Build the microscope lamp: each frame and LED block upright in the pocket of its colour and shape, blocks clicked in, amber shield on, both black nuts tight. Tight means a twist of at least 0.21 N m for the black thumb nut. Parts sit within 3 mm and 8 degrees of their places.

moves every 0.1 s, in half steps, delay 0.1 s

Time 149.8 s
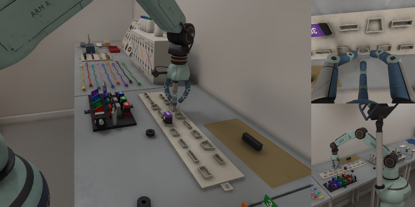C526 R521586436500600500526500597030t500476647i523514647m485509647e471480379

Rm504497500
Rm504498500
Rm504498500
Rm505498500
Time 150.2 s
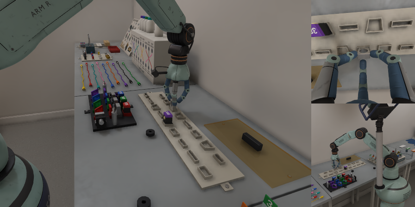C526 R521586436500600500526500597026t500476647i523514647m490506647e471480379

Rm505497500
Rm505497500
Rt500503499i497498499m502499498
Rt500507498i493495498m505497496
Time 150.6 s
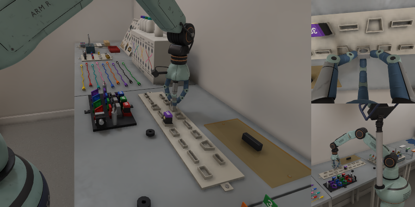C526 R521586436500600500526500597022t500476647i523514647m495503647e471480379

Rt500508497i491494496m506497495
hold
R500496500m505497497
R500476500i492494497
